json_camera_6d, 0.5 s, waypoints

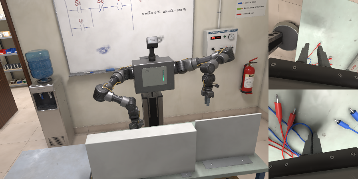R 35 362 1543, 20 94 26, 74 -33 59, 3. L 573 110 1536, 9 92 39, 9 38 -92, 24. Base. Camera 960, -9 -92 -39
{"right": {"position": [0.035, 0.362, 1.543], "rotation": [-0.645, -0.074, 0.761, 0.737, -0.325, 0.593], "gripper": 0.003}, "left": {"position": [0.573, 0.110, 1.536], "rotation": [0.992, -0.116, 0.044, 0.086, 0.383, -0.920], "gripper": 0.024}, "base": [0.000, 0.000, 0.000]}

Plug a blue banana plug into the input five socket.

{"right": {"position": [0.034, 0.366, 1.545], "rotation": [-0.646, -0.071, 0.760, 0.735, -0.324, 0.595], "gripper": 0.024}, "left": {"position": [0.573, 0.110, 1.536], "rotation": [0.992, -0.116, 0.044, 0.086, 0.383, -0.920], "gripper": 0.024}, "base": [0.000, 0.000, 0.000]}
